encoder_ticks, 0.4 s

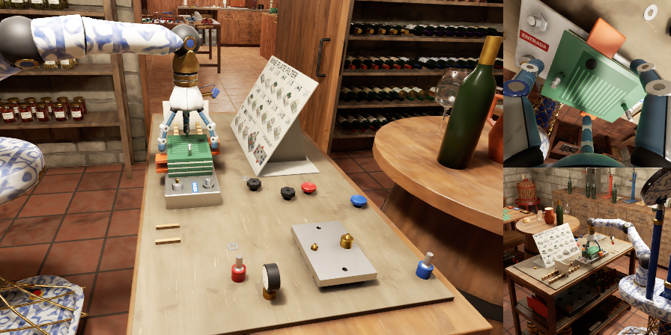R joints 37 62 68 62 126 -86 -71, 639 -78 117, -1 1 -100, -1 -100 -1, 137, tips 0 -77 147, 66 38 147, -67 38 147. Torso joints 482. Base. Camera 594 -962 479, 22 87 -45, 97 -23 4
2465,2750,2819,2752,3480,1067,1240,137,0,-77,147,66,38,147,-67,38,147,482,0,0,2048

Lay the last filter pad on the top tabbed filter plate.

2468,2742,2823,2757,3481,1069,1244,129,0,-71,146,60,35,146,-61,35,146,482,0,0,2048
